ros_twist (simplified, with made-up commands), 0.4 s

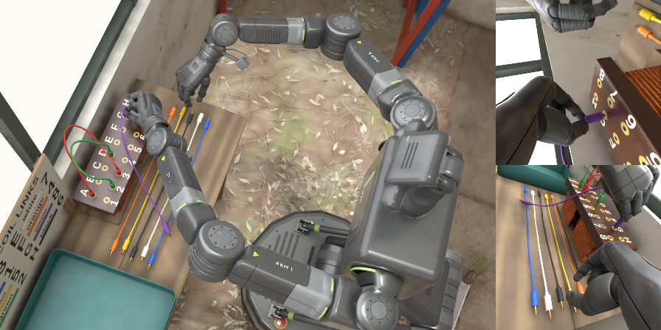R 562 -222 95, -9 23 -97, 56 82 14, 7, tips 15 31 125, 15 62 125, 6 44 74, -10 40 66, -21 39 60. L 697 -100 168, 79 1 -61, -2 100 -1, 0, tips 14 -38 125, 16 -54 126, 6 -45 64, -10 -42 57, -22 -41 52. Base. Camera 341 439 1509, 1 -35 -94, -94 -32 10

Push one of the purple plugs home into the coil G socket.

right_twist: {linear: {x: -0.001, y: 0.000, z: 0.001}, angular: {x: 0.00, y: 0.00, z: 0.00}}
right_gripper: {position: 0.007}
right_thumb: {thumb_x: 0.000, thumb_y: 0.000, thumb_z: 0.000}
right_index: {index_x: 0.000, index_y: 0.000, index_z: 0.000}
right_middle: {middle_x: 0.000, middle_y: 0.000, middle_z: 0.000}
right_ring: {ring_x: 0.000, ring_y: 0.000, ring_z: 0.000}
right_little: {little_x: 0.000, little_y: 0.000, little_z: 0.000}
left_twist: {linear: {x: -0.003, y: 0.009, z: -0.025}, angular: {x: 0.00, y: 0.01, z: 0.00}}
left_gripper: {position: 0.000}
left_thumb: {thumb_x: 0.001, thumb_y: -0.014, thumb_z: -0.007}
left_index: {index_x: 0.003, index_y: 0.014, index_z: -0.008}
left_middle: {middle_x: 0.000, middle_y: 0.000, middle_z: 0.000}
left_ring: {ring_x: 0.000, ring_y: 0.000, ring_z: 0.000}
left_little: {little_x: -0.001, little_y: 0.000, little_z: -0.003}
cmd_vel: {linear: {x: 0.000, y: 0.000}, angular: {z: 0.000}}
